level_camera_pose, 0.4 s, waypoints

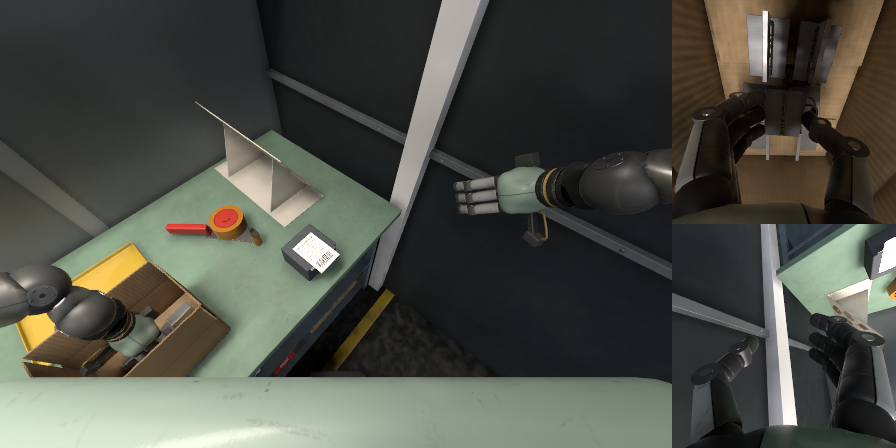R 295 417 370, -24 75 61, -94 -4 -33, 59, tips 0 -40 145, 23 37 146, 0 37 146, -23 38 146. L -425 692 134, -1 100 0, -78 0 62, 41, tips 0 29 144, 23 -29 147, 0 -29 146, -23 -29 146. Base. Head 0 55. Camera 746, 0 82 57, 100 0 0
R574604343476575561406496467059t500500500i500500500m500500500r500500500 L394673283499600500422500562041t500500500i500500500m500500500r500500500 B500500500 E500500

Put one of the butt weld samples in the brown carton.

R574604342476575561406496467059r500500501 L394673283499600500422500562027t500499500i500501500m500501500r500501500
